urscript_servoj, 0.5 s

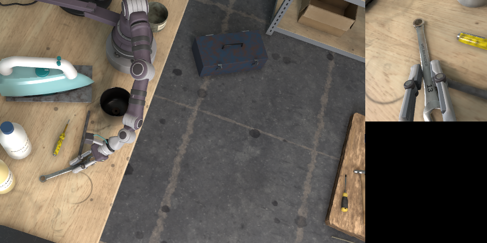R joints -32 100 -55 36 2 41 -88, 439 -17 16, 54 -62 -57, -76 -65 0, 13. Camera 754 199 1282, -41 3 -91, -28 95 16
servoj([-0.5631, 1.7527, -0.9539, 0.6281, 0.0384, 0.7170, -1.5336])
rq_move(218)

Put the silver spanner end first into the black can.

servoj([-0.6170, 1.3897, -0.8583, 0.9061, -0.1106, 0.8165, -1.5609])
rq_move(255)
